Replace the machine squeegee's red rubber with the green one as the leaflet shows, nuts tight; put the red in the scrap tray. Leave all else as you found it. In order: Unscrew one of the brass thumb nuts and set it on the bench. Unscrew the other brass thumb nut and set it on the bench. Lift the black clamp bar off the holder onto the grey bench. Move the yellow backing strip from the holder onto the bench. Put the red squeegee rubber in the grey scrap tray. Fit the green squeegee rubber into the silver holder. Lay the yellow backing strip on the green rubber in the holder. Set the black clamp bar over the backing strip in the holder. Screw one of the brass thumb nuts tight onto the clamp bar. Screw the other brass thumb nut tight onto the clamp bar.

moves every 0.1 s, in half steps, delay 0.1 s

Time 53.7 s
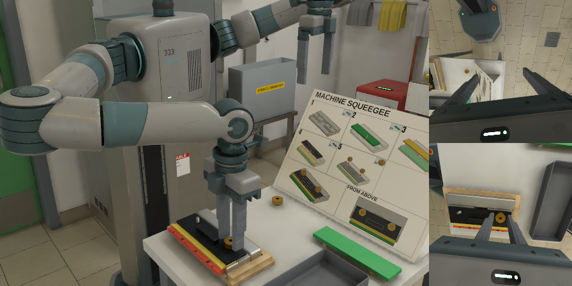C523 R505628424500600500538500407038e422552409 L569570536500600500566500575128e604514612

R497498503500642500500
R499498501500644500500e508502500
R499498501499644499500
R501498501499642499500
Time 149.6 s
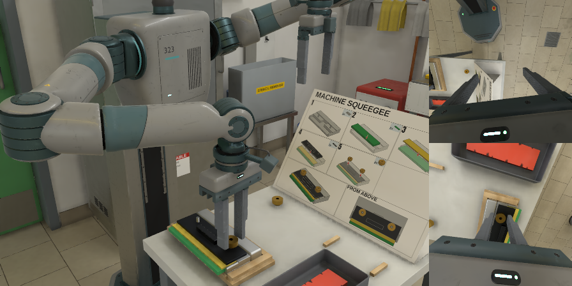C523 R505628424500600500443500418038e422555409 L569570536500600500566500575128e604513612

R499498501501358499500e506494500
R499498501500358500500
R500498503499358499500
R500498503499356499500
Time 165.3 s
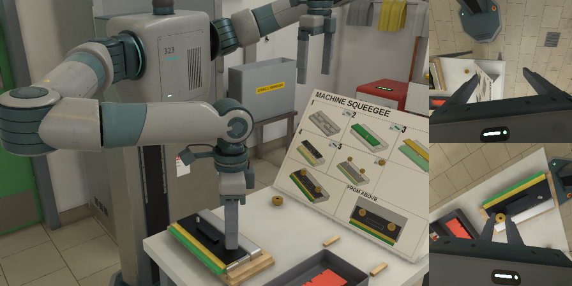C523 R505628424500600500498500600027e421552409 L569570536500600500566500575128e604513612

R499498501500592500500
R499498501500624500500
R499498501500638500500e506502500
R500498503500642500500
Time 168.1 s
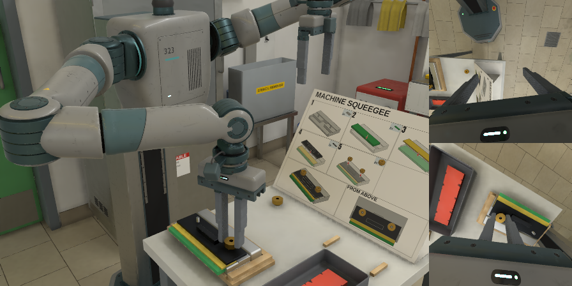C523 R505628424500600500436500576027e421557409 L569570535500600500566500575128e604513612

R500498503500554500500
hold
R500498503500506500500
hold
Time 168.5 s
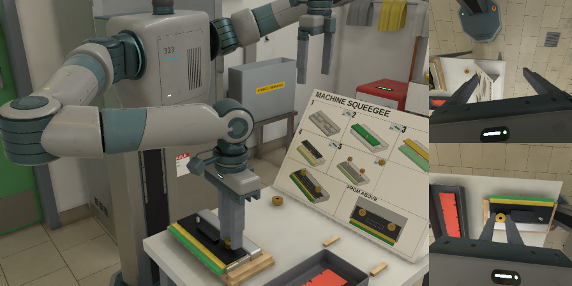C523 R505628424500600500448500585027e421556409 L569570536500600500566500575128e604513612

hold
hold
R500498503500492500511
R500498503500478500500
R499498501500440500500
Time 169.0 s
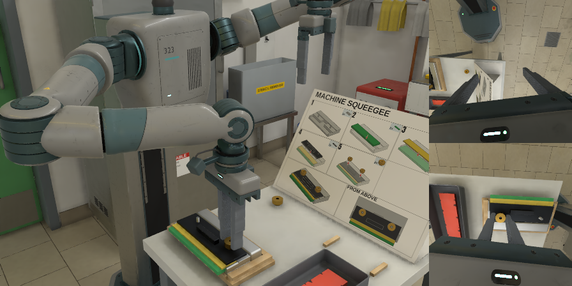C523 R505628424500600500445500583038e422556409 L569570536500600500566500575128e604513612

R497498500500402500500
R497498500500372500500
R499498501500360500500e499494499
R499498501500358500500
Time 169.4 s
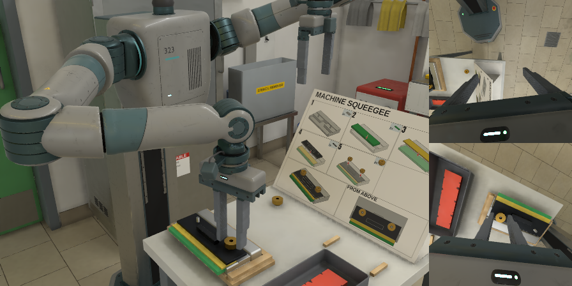C523 R505628424500600500410500544038e422556409 L569570536500600500566500575128e604513612

R500498503500356500500
R500496503500356500500
R499498501501356499500e503496500
R499498501501356499500
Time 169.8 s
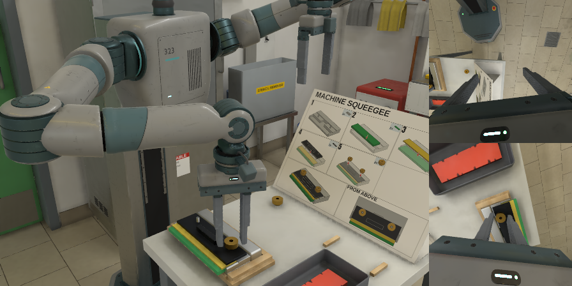C523 R505628424500600500411500455038e422556409 L569570536500600500566500575128e604513612

R499498501500356500500
R499498501499356499500
R500498503499356499500e503496500
R499498501500356500500
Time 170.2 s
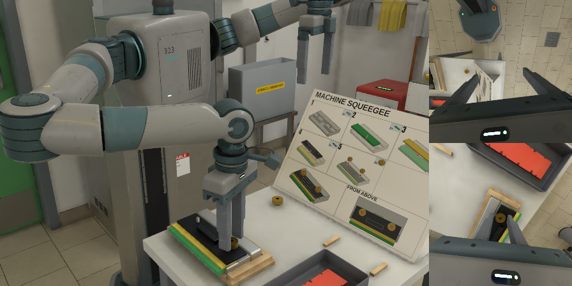C523 R505628424500600500462500407038e421555409 L569570536500600500566500575128e604513612

R499498501500356500500
R499498501500356500500
R500498503500356500500e501494499
R500498503500356500500
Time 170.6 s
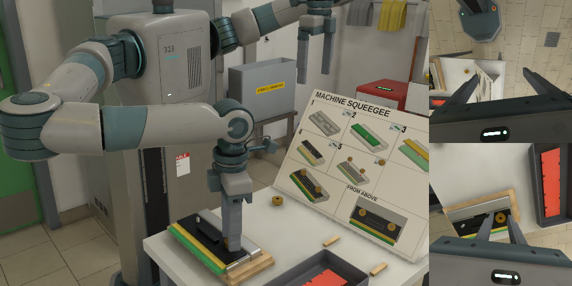C523 R505628424500600500542500409038e421554409 L569570536500600500566500575128e604513612

R499498501500356500500
R499498501500356500500
R499496501500362500500
R499498501500400500500e506496500
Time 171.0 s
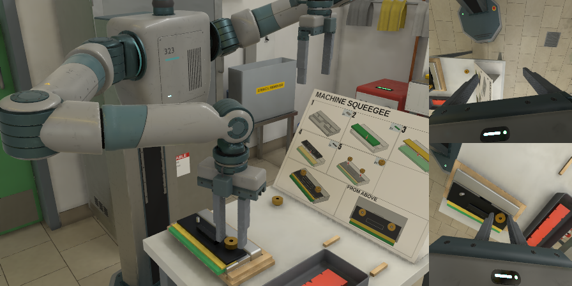C523 R505628424500600500595500469038e421554409 L569570536500600500566500575128e604513612

R499498501500446500461
hold
R498500504500504500500
R498500504500544500500
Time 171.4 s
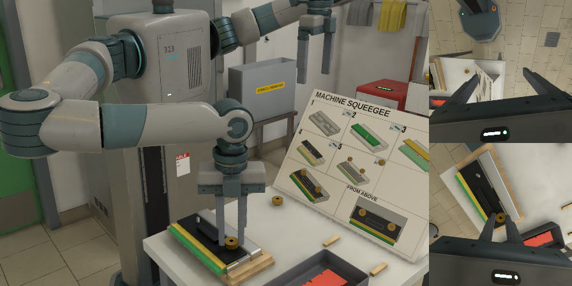C523 R505628424500600500600500502028e421553409 L569570536500600500566500575128e604513612

R498500504500588500500
R498500504500620500500
R500500503500634500500e501502499
R500500503500638500500
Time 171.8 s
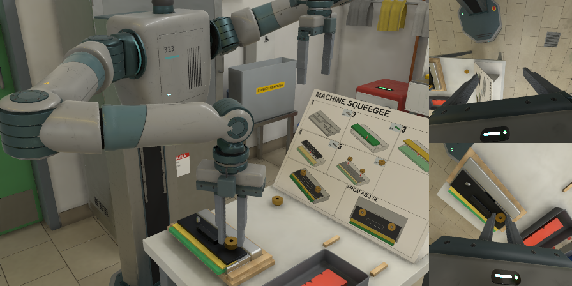C523 R505628424500600500590500456028e421554409 L569570535500600500566500575128e604513612

R500500503500640500500
R500500503500640500500
R500500503501640499500
R500500503501640499500e500502500
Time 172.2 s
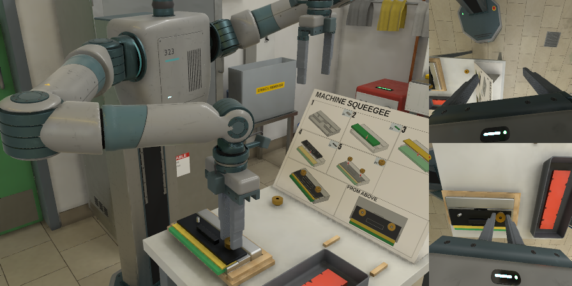C523 R505628424500600500523500403028e422555409 L569570535500600500566500575128e604514612

R500500503501636499500
R500500503500614500500
R500500503500586500500
R499500501500566500500
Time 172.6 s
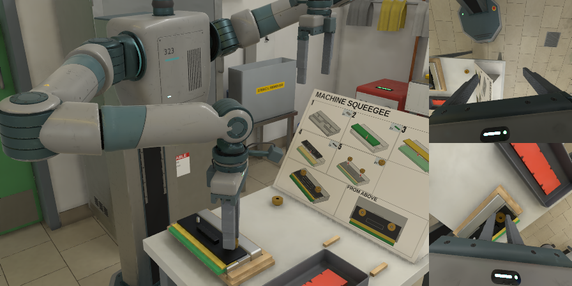C523 R505628424500600500461500408028e421555409 L569570536500600500566500575128e604513612

R500500503500558500500
R499500501500556500500
R499498501500554500500
R499498501500554500500
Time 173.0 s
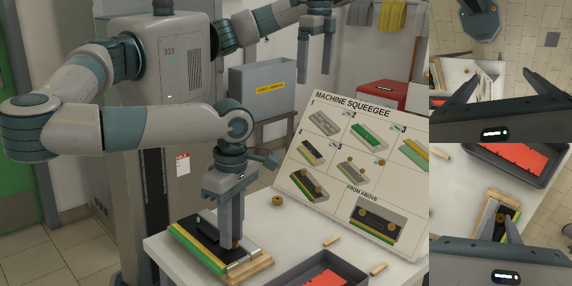C523 R505628424500600500433500426027e421555409 L569570536500600500566500575128e604513612

R499498501500556500500
R499498501500556500500e506498500
R499498501500556500500
R499498501500556500500
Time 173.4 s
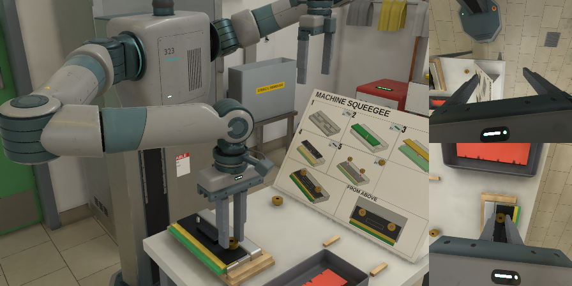C523 R505628424500600500414500450027e421555409 L569570536500600500566500575128e604513612

R499498501500554500500
R499498501500500500500
hold
hold
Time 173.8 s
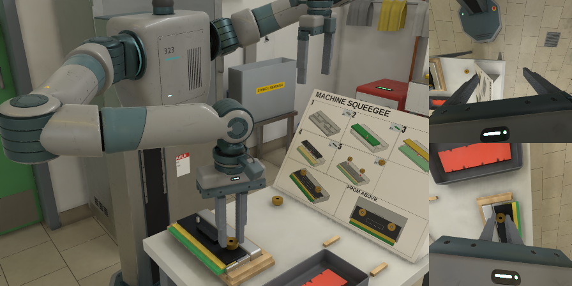C523 R505628424500600500406500466027e421556409 L569570536500600500566500575128e604513612

hold
hold
R499498501500494500512
hold
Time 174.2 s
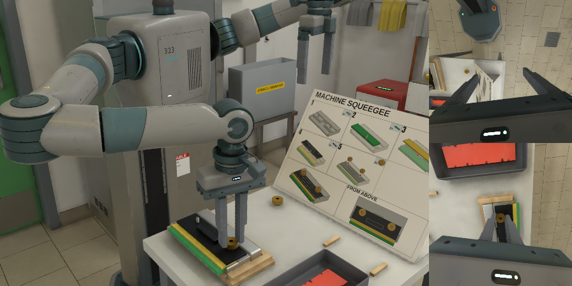C523 R505628424500600500408500461032e421556409 L569570536500600500566500575128e604513612

R500496503
R498484504
R501474507499494499505
R508472520499478499500
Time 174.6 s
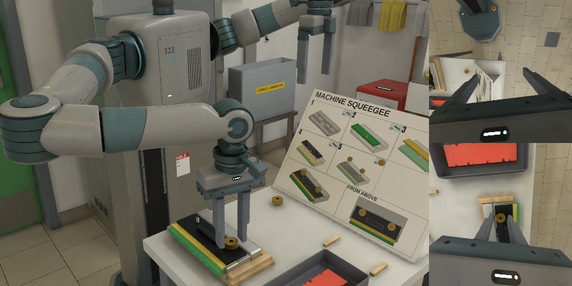C523 R505627424500600500409500460044e421555409 L569570536500600500566500575128e604513612

R518480538500458500500
R531490558500434500500
R540496574500416500500e564498502
R544498584500404500500e573494504
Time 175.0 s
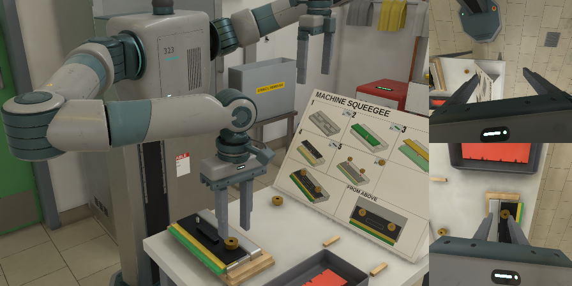C523 R508624430500600500422500438044e427554409 L569570536500600500566500575128e604513612

R545498589500400500500
R545498589500398500500
R545498589500398500500
R545498589500398500500
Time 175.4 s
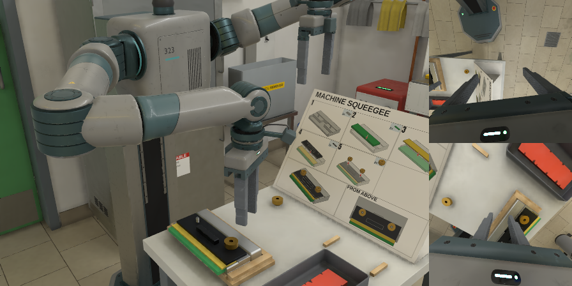C523 R516624444500600500468500405044e440554410 L569570536500600500566500575128e604513612

R544498590500398500500
R544498590500398500500
R545498589500398500500e587500524
R545498589500398500500e586498527
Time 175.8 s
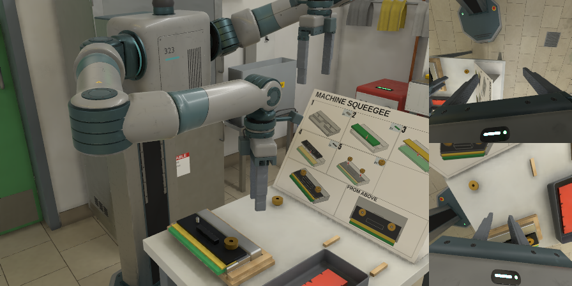C523 R524624459500600499526499403044e455554413 L569570536500600500566500575128e604513612

R545498589501398499500e589494533
R544500587501398499500
R543500583501402499500
R536512573500416500500
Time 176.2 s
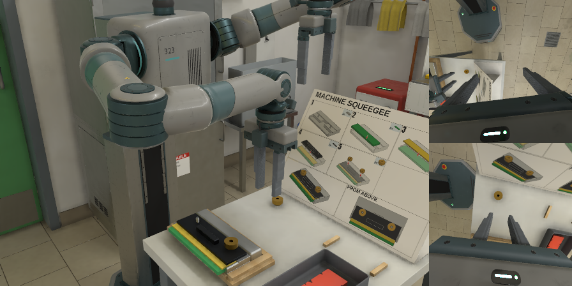C523 R531624473500600500575500434044e469553419 L569570536500600500566500575128e604513612

R530526559500432500500
R517538539500456500500
R509536522500476500500
R501524507
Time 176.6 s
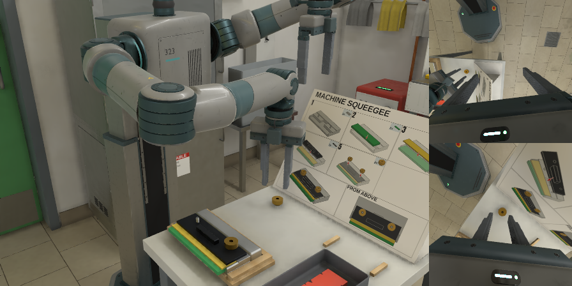C523 R536628483500600499594500466044e477557423 L569570536500600500566500575128e604513612

R499512501
hold
hold
hold
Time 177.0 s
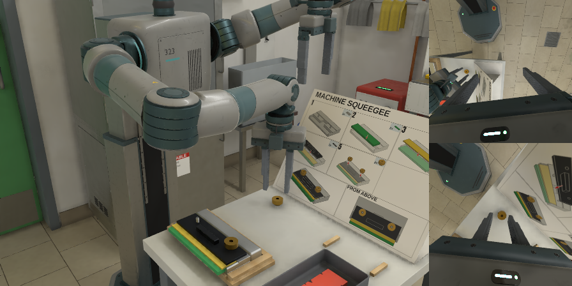C523 R537631483500600499595500468044e477558423 L569570536500600500566500575128e604513612

hold
hold
hold
hold
R497498500
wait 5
R500510497
R503522494501502499500
R503534494
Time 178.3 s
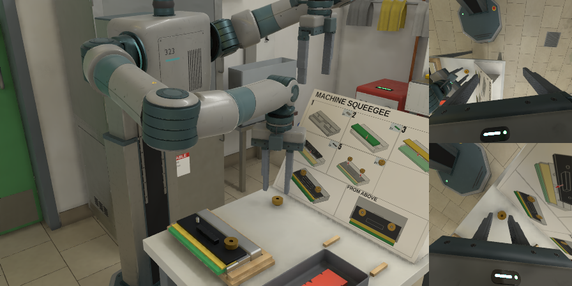C523 R537633482500600500594500467044e477559423 L569570536500600500566500575128e604513612

R503536494500504500500
R500532497500502500500
R499526499
R497514500
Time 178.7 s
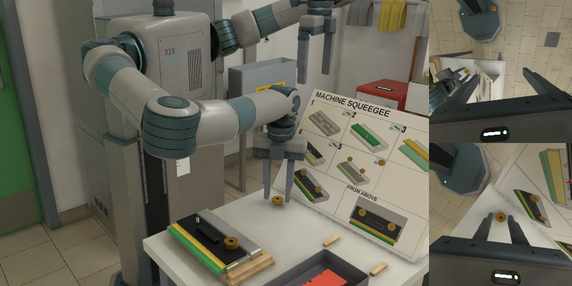C523 R538638482500600500594500466044e477563423 L569570536500600500566500575128e604513612

R497506500
hold
hold
R497498500500500500460
R497498500500500500460
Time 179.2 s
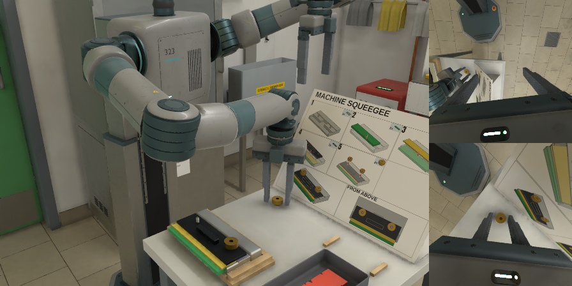C523 R537639482500600500594500466044e476563423 L569570536500600500566500575128e604513612

R497498500500500500461
hold
R499498501
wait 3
R497480500
R496458498500498500500
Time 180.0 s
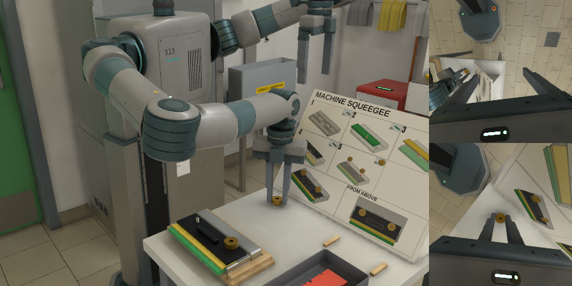C523 R537639482500600500594500466029e477563423 L569570536500600500566500575128e604513612

R489422494500490500500
R478398488500476500500
R459398475500450500500e460428474
R439416463500426500500
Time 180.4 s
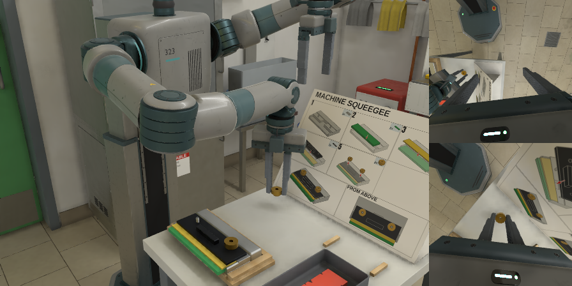C523 R536627481500600500596500474029e474554421 L569570536500600500566500575128e604513612

R424448452500408500500
R418474448501398501500
R415490445500394503500
R416496444499394501500
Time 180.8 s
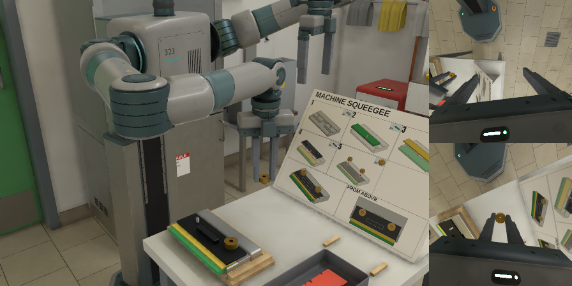C523 R524618473501600500597499525029e459550415 L569570536500600500566500575128e604514612

R416498446499394501500e400500470
R416500446499394501500e398498474
R416500446499392501500e395496479
R416500446499392501500e392500482
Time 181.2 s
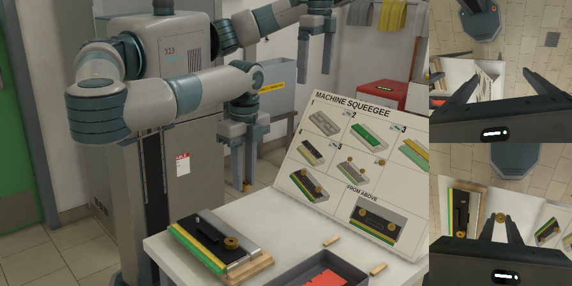C523 R511618464500600500565500576029e442549410 L569570536500600500566500575128e604513612

R416498446500392500500e390500489
R418496448500394500500e393498495
R424498452500404500500
R434500460499418501500
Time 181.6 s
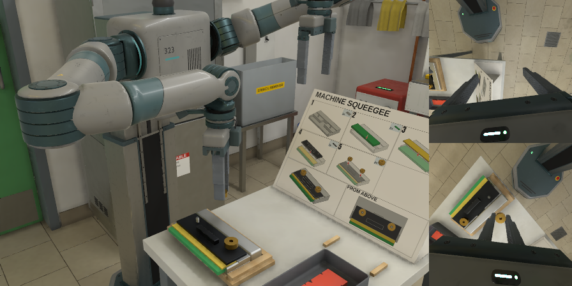C523 R497618455501600500510499599029e423549409 L569570536500600500566500575128e604513612

R453504472499440501500
R470508482499460501500
R485508492
hold
